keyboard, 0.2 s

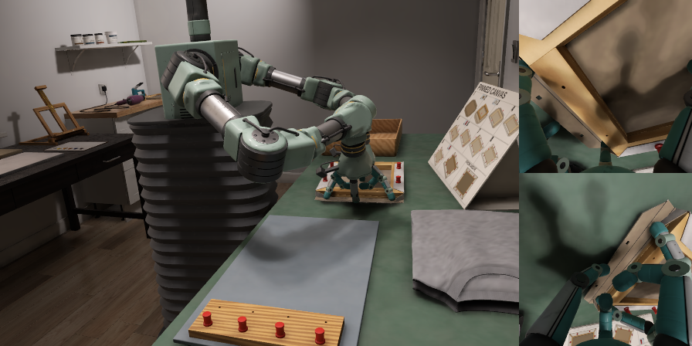R 226 417 1069, 10 95 30, 29 -32 90, 10, tips 0 -1 147, 17 9 108, -16 10 108. L 255 442 1157, -1 100 -5, 29 6 96, 142, tips 0 109 127, 87 -51 135, -88 -51 135. Base. Camera 441, -2 29 96, 100 8 0

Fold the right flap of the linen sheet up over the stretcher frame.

R> d1 f9 w1 i1 x1 L> d2 r9 w3 i1 thumb 0 -2 1 index -2 1 1 middle 2 1 1
